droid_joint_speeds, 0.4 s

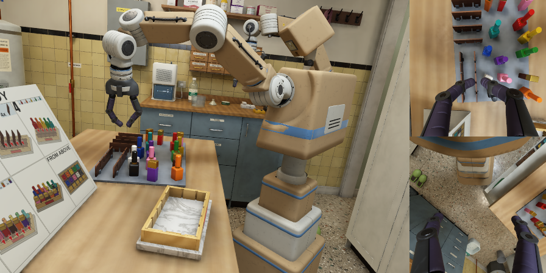R joints 162 -20 -115 72 -50 76 107, 279 51 1139, 0 0 -100, 0 100 0, 126, tips 0 -74 146, 0 74 147. L joints -10 126 -16 68 -64 57 128, 302 639 1011, 19 -20 -96, -68 -73 2, 9, tips 0 13 145, 0 -13 145. Torso joints 437. Base. Camera -418 1071 1223, 64 -72 -27, -73 -68 10

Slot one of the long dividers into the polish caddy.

[0.00, 0.01, 0.01, 0.01, 0.00, -0.01, 0.00, 0.00, 0.000, 0.000, 0.000, 0.000, 0.000, 0.000, -1.01, -0.05, 0.27, -0.64, 0.52, 0.21, 0.14, 0.90, 0.000, 0.005, 0.003, 0.000, -0.006, 0.003, 0.000, 0.000, 0.000, 0.000]
